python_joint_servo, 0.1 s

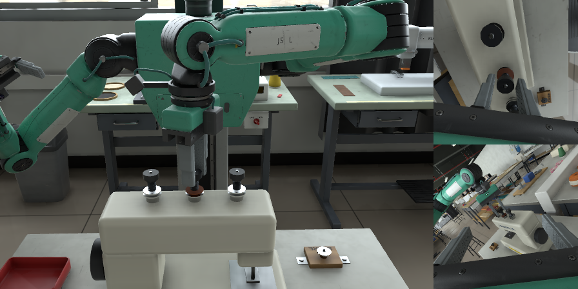R joints 3 46 36 130 -71 66 0, 456 -345 379, 61 79 -7, 71 -58 -41, 110. L joints 107 14 -96 83 106 -90 133, 610 -6 279, 0 0 -100, -91 41 0, 33. Torso joints 573. Base. Camera 1195 15 576, -92 2 -39, 3 100 0
right.servo_j([0.059, 0.794, 0.627, 2.264, -1.235, 1.154, -0.001])
right.gripper.move(0.110)
left.servo_j([1.860, 0.251, -1.678, 1.445, 1.852, -1.571, 2.327])
left.gripper.move(0.033)
torso.move(0.573)
base.move(0.000, 0.000, 0.000)

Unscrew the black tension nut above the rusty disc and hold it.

right.servo_j([0.058, 0.793, 0.628, 2.265, -1.235, 1.154, -0.003])
left.servo_j([1.829, 0.252, -1.636, 1.443, 1.819, -1.603, 1.868])
